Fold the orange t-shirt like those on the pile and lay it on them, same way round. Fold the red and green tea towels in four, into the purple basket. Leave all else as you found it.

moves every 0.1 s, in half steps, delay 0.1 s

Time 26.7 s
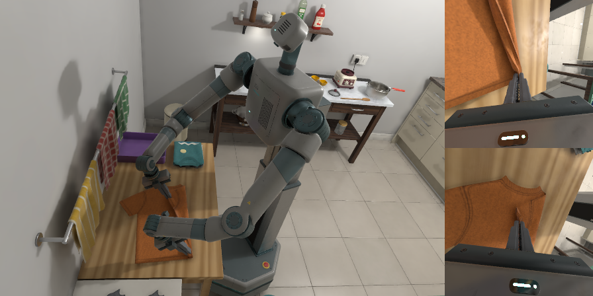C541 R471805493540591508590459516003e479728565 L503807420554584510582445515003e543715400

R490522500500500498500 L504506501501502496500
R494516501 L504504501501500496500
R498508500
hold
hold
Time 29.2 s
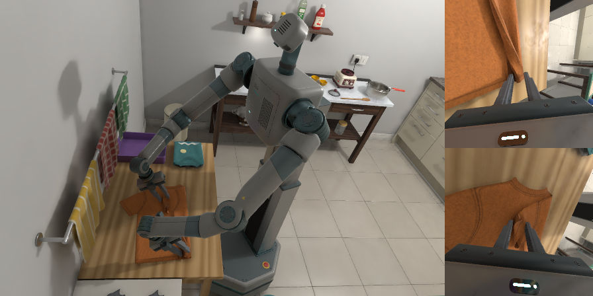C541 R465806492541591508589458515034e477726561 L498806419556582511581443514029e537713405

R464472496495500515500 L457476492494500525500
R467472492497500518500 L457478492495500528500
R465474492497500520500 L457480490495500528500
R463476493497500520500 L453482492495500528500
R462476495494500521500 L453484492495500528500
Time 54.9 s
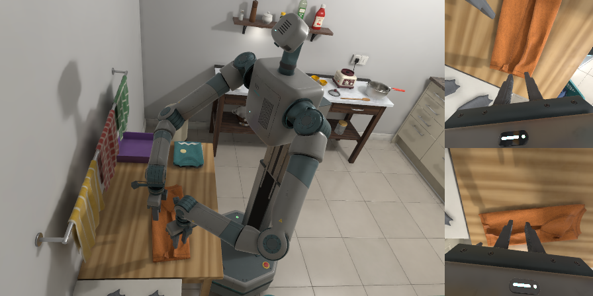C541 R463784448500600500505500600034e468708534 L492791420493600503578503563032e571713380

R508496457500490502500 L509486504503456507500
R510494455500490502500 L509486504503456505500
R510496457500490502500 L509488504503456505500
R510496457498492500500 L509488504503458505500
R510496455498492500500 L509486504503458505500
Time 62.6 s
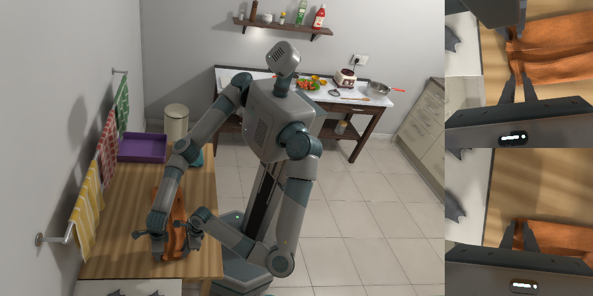C541 R469811415500600500481500598019e489722495 L497811420479598496481500598016e587749386

R501504504500500500497 L502506502500500500497
hold
R501504504498500500497 L502504502500500500497
hold
R499504504500500500497 L502504502500500500497
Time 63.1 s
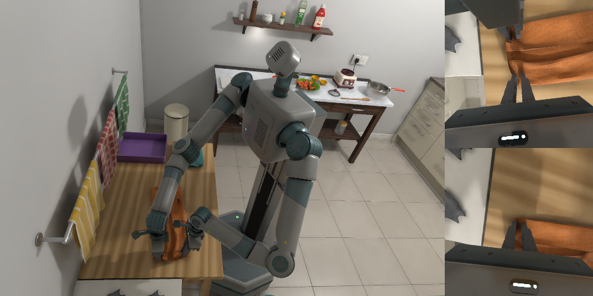C541 R469811415500600500481500598014e489722495 L497811420479598496481500598012e587749386

hold
R501504504500500500497 L502506502500500500497
hold
R501504504500500502497 L502504502
hold
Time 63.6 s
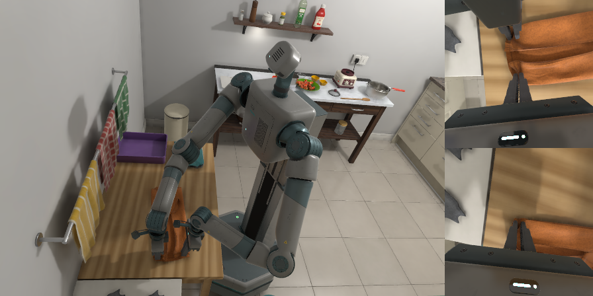C541 R469811415500600500481500598004e489722495 L497811420479598496481500598004e587749386

hold
R501506504 L502506502
hold
R501504504
L502504502
hold
hold
R501506504
L502506502
R501504504
L502504502
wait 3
R501498508498500500497 L501498506500500498497
R500490512 L500490510
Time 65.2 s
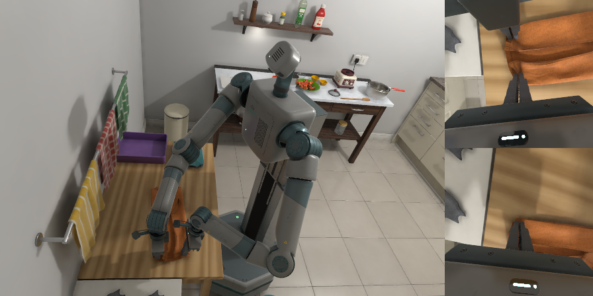C541 R469811415499600500481499598004e489722495 L497811420479598496481500598004e587749386

R497476518 L499476516
R496462522500502498500 L498462522
R495448528 L497450526500500500500
R498442532 L496444532
R495440538 L496442536
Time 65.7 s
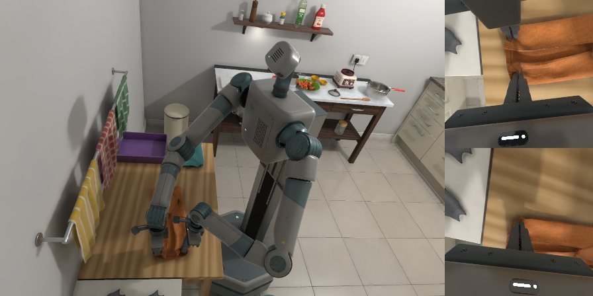C541 R468806418500600500482500598002e483723501 L496806423480598496481500598003e585749386

R493440539 L493442537
R493440541 L493440541
R494442544 L493442541
R494446546 L492446543
R494448548 L492448545
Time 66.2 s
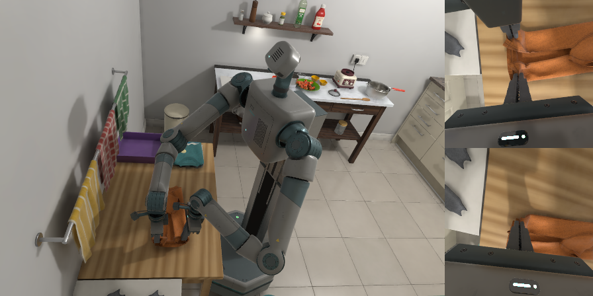C541 R467794426500600500482500598002e473721511 L495794431480598496481500598003e577748388

R491450549 L494450548e446484509
R491450551 L493452552e439472499
R492454555 L491454553e436462495
R492456557 L490456557e433462498
R492460559 L490458559e431462502
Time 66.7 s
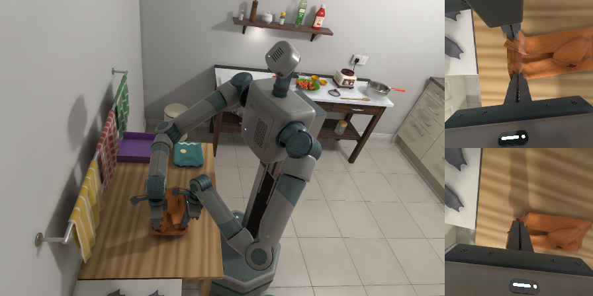C541 R465784436500600500482500598002e466719521 L493783440480598496481500598003e566745389

R491464561 L491464561e430462506
R491470563 L491470561e431464510
R489474563 L491474563e433464512
R489480565 L489478565e434464517
R490482565 L489482565e434462519
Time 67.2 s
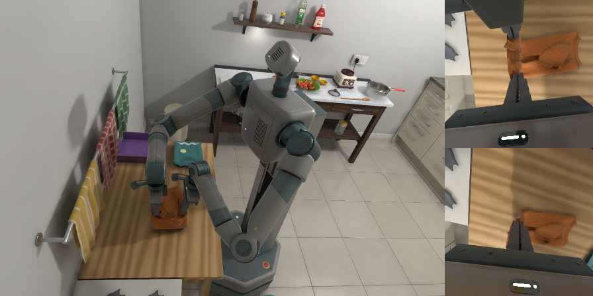C541 R463776448500600500482500598002e460718533 L491776453480598496481500598003e551737391

R491486563 L489486561e438462519
R492490557 L492488555e444462517
R494494546 L494492544e455466512
R496496534 L496494534e466472508
hold
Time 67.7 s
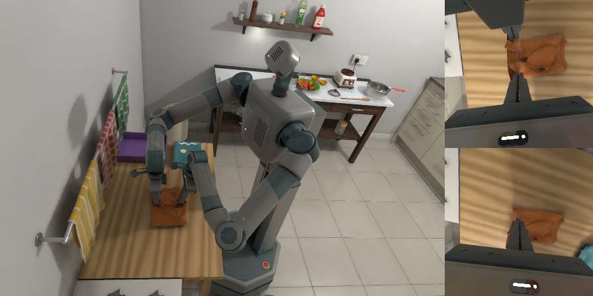C541 R460774461500600500482500598002e456719546 L488773466480598496481500598003e537728395

L501498508
R502498502
hold
hold
R502498502498500500500
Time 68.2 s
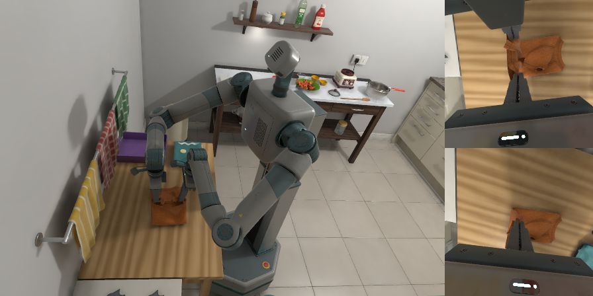C541 R460774463500600500482500598002e456719547 L488773467480598496481500598003e536727396

hold
R502498500
hold
hold
R501498504 L501498506
R500500512 L500500512e489488502
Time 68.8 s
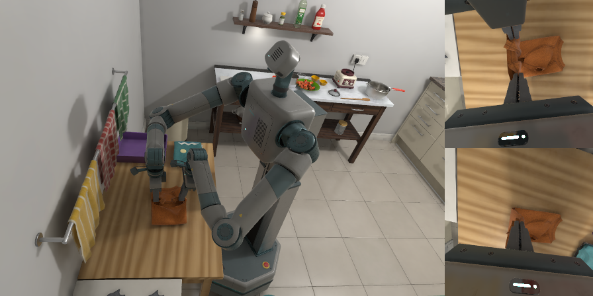C541 R460774463501600499482501598002e456719547 L488773468480598496481500598003e536727396

R496502524 L498502524e477478506
R494504533 L496504534e465468512
R490508543 L494508544e461468515
R489512551 L491512549e461476528
R488516555 L492516555e465492536
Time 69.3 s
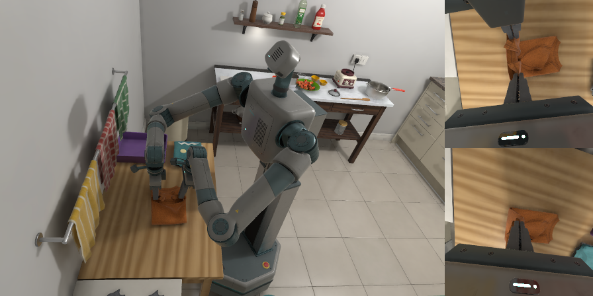C541 R459775468500600499482501598002e455719552 L487774472480598496481500598003e531723398

R488518555 L492518555
R491520553 L492520555
R491520551 L493522554
R491524549 L491524551
R491528549 L493528550
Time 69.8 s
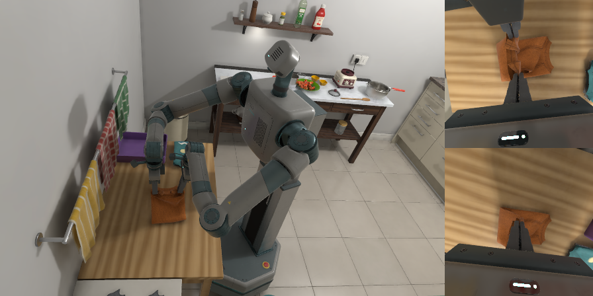C541 R456779479501600499482501598002e455721564 L485779484480598496481500598003e524724407

R494530548 L494530548
R494532548 L494534546
R494536546 L494536546
R494540544 L494538546
R495540542 L494540544
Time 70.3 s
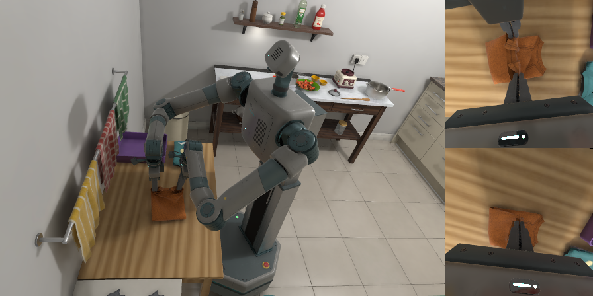C541 R454787490501600499482501598002e456724576 L482786495480598496481500598003e521730419

R495542540 L495540542
R495542540 L495542540e496518536
R495542538 L495542540e496516536
R495544538 L495544540
R496544536 L496544536
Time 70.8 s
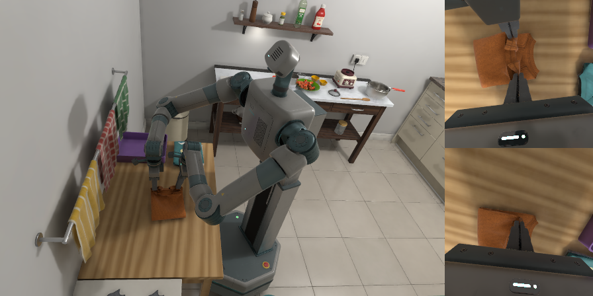C541 R452795498501600499482501598002e458726583 L481795504480598496481500598003e520733426

R497544530 L497544530
R498542522 L498542522
R500534514 L500536514
R501526508 L501528508
R503518505 L501518504
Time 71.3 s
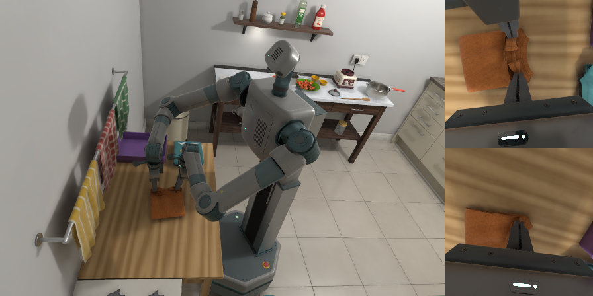C541 R451805504501600499482501598002e461729588 L480804510480598496481500598003e521738432

hold
R502502500500500502500
hold
hold
hold
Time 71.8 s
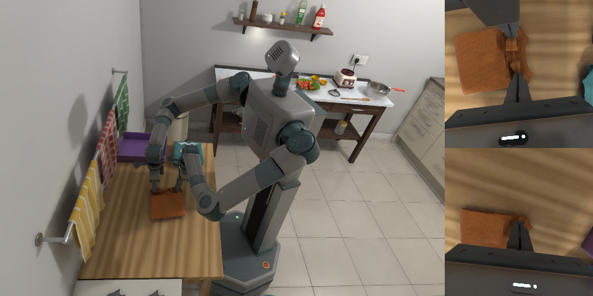C541 R451807505500600499482501598002e462730589 L480807510480598496481500598003e522739433

hold
R502498498 L502498498
R501498494 L503498496
hold
L503498496
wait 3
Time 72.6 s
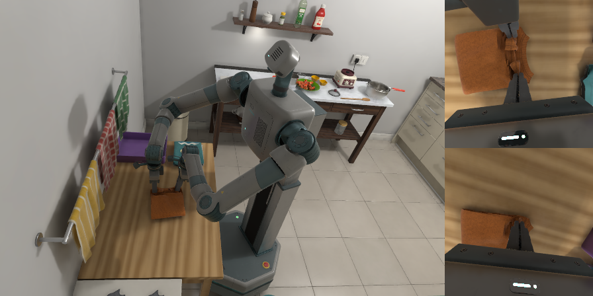C541 R451807504500600499482501598002e462730588 L480807510480598496481500598003e522739433

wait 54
R502498498500500500518 L502498498500500500517
hold
hold
hold
R502498500 L502498500
R501498504 L501498504
R500498510502500500500 L501498508
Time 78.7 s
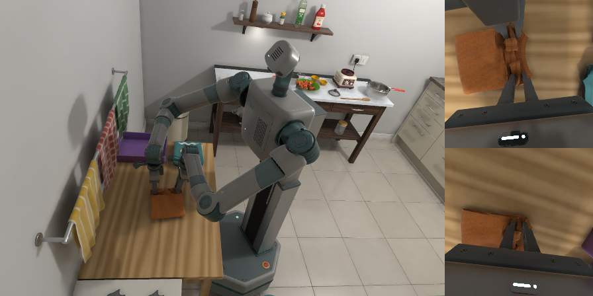C541 R451807504500600499482501598020e462730588 L480807510480598496481500598020e522739433

R499498516 L501498516500500502500
R498498522 L500498522
R498498524 L499498526
R497498526 L497498526
R497498526 L498498524e488494522
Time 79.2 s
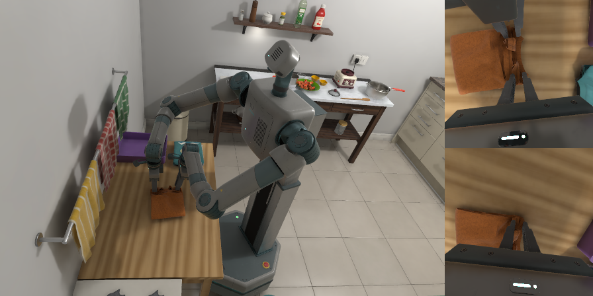C541 R450807508500600500482500598020e462729591 L479807514479598496481500598020e521739436

R498498524 L496498524
R498498522 L496498522
R500496520 L498498520
R501492516 L501492516
R501486514 L500486514
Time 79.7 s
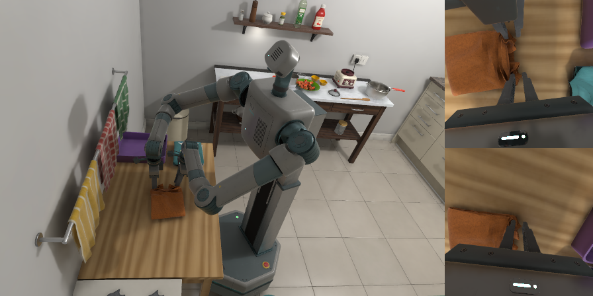C541 R449807513500600500482500598020e463728597 L478807519479598496481500598020e519739442

R500480512 L500478512
R500476510 L500476510
R501476508 L501476508
R501480506 L501482504
L502488502
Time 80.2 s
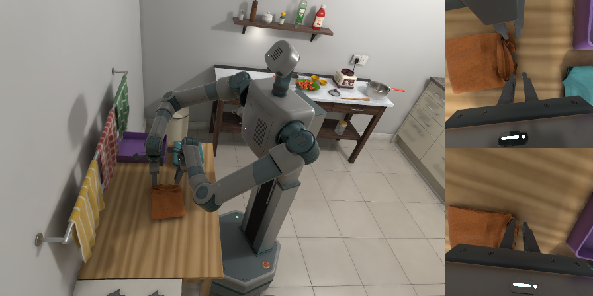C541 R449803516500600500482500598020e462726599 L478803521479598496481500598020e518737443

hold
hold
hold
R502496498500498500522 L502494498500500500522
R504482491 L503482492
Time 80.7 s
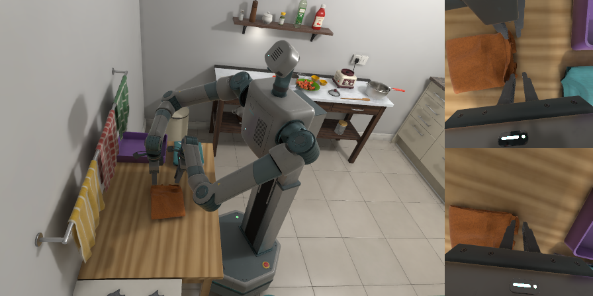C541 R449802516500600500481500598040e462725599 L478802522479598496481500598034e518737444

R505466481 L505466481
R509452463 L509454463
R513450449502500500500 L512450445502500500500
R516462432506500503500 L516462430506500501500e512484421
R520480422510500502500 L519480418508500501500
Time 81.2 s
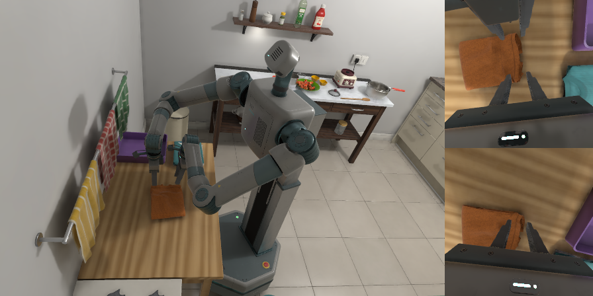C541 R450795510500600500481500598042e460724595 L479794515479598497481499598042e517735438

R522494412512500502500 L522496408510500500500
R523500407512500502500 L526502401512500500500
R526502401511500504500 L528504397512500502500
R526504399511500504500 L529506395512500502500e570494380
R528506401511500504500 L526508397512500502500e573490387
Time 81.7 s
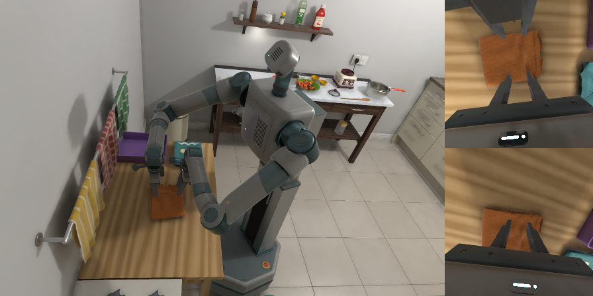C541 R454794490499600509481491598042e457726572 L483794495478597505482491598042e526734416

R525510405512500502500 L524512401512500502500e576488394
R519516414510500502500 L520518410510500502500
R515524426508500503500 L518526422508500501500
R512532445506500503500 L512534441
R507534461 L509536461
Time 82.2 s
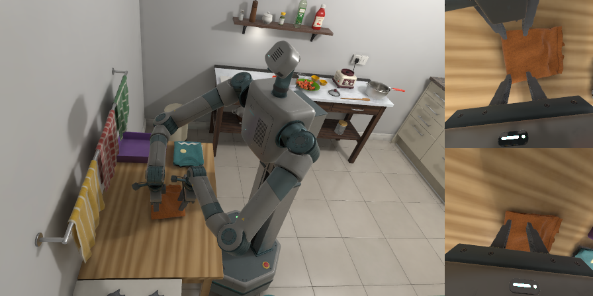C541 R458798472497599517481483597042e460727547 L487798476477596512482483597042e542733394

R505526481 L504526478
hold
hold
L502500502
hold
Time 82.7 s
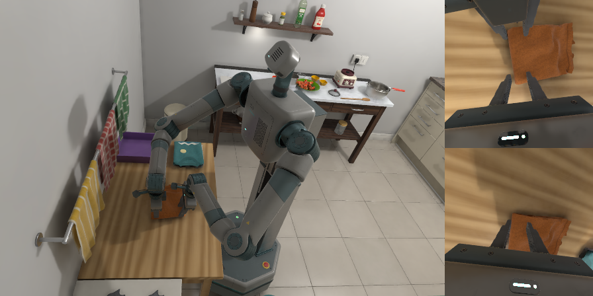C541 R459802468497598517481482597042e463729541 L488802471477596513482483597042e547734391

R500498500
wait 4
R501498504 L501498504
hold
hold
hold
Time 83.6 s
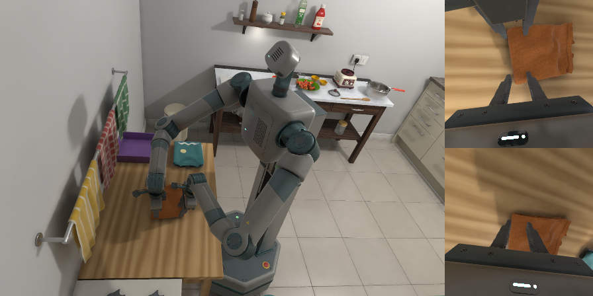C541 R459802468496598517481482597042e463729541 L488802472477596513482483597042e547734391

hold
R502504500 L502506502
R503512496 L502514500
R503518494 L502520500502500500500
R501520494 L502520500
R501520492 L504520499
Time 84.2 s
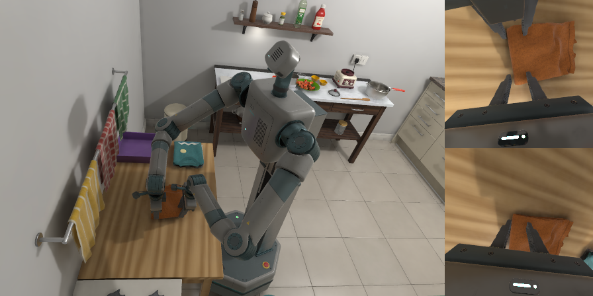C541 R459805467497598517481482597042e463729540 L488805472477596513482482597042e548735391

R501518492498502500500 L504520501
R503512496
L502506500
hold
hold
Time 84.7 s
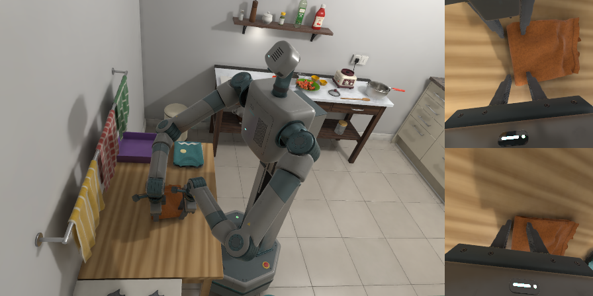C541 R459808466497599517482483597042e465731539 L488808472477596513482482597042e550737391

hold
R502502500 L500500502
R502504502 L500502502
R502508502 L500504502
R499508504 L500506502
R499508504 L500506502
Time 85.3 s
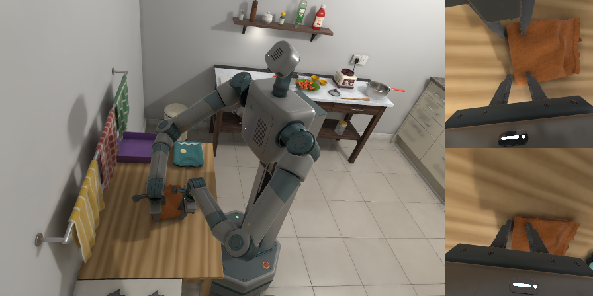C541 R459809466497599517482483597042e465731539 L488809472477596513482482597042e550737392

R502508502 L499506504
R502508502 L499506504
R502508502
R501506504 L500504502
R501506504 L500504502
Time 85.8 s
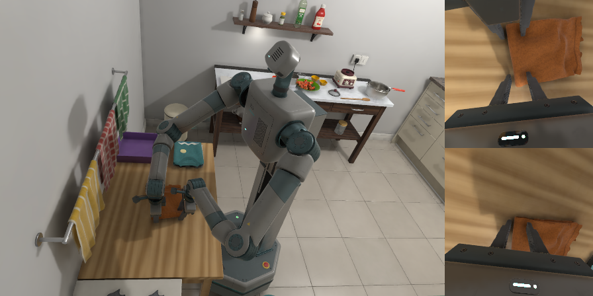C541 R459811466497599517482483597042e465732539 L488810472477596513482482597042e550738392

hold
R500504502
hold
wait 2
R500502502500500500497 L502500500500500500497
hold
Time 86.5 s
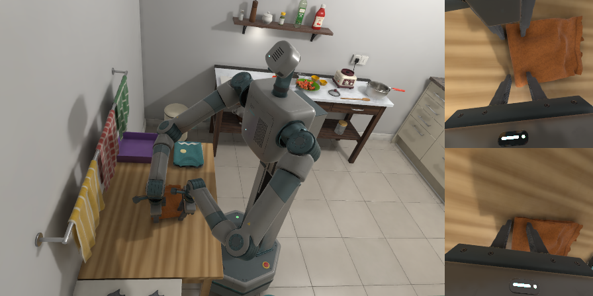C541 R459811467497599517482483597042e466732539 L488810472477596514482482597042e550738392

R502502502500500500497 L502500500500500500497
R502502502
R502502502500498500497 L502500500498500500497
hold
R502504500500500500497 L500500502498500500497
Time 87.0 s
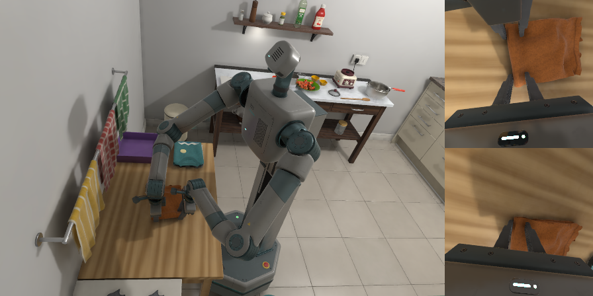C541 R459811467497598517482482597034e466732539 L488810472477596514482482597033e550738392

L500502502
R502504500498500500497 L500504500500500500497
hold
R502504502498500500497 L500502500500500500497
R502506500 L500504500
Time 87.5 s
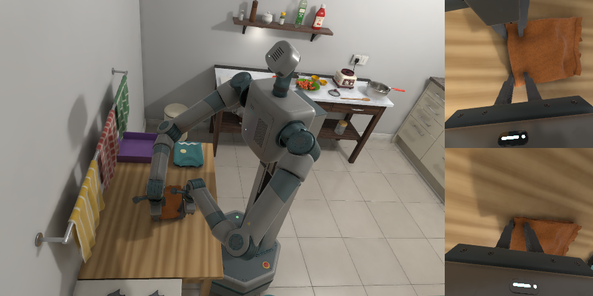C541 R459811467497598517482482597029e466732539 L488811472477596514482482597028e550738393

R502506500498500500497 L500504500498500500497
hold
R502504500498500500497 L502504500498500500497
hold
R500506500500500500497 L502506498500500500497
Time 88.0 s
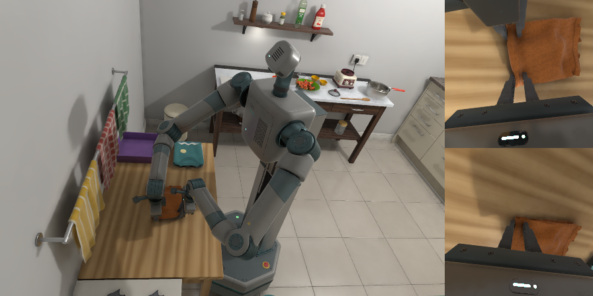C541 R459811467497598517482483597024e466732539 L487811472477596514482482597021e550738393

hold
R502506500498500500497 L502506498498500500497
hold
R502506500498500500497
R502504500
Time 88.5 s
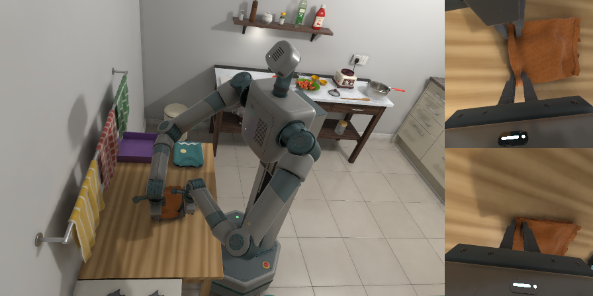C541 R459811467497598517482482597020e466732539 L487811472476596514482482597018e550738393

R502506500498498500497
hold
R502504500
hold
hold
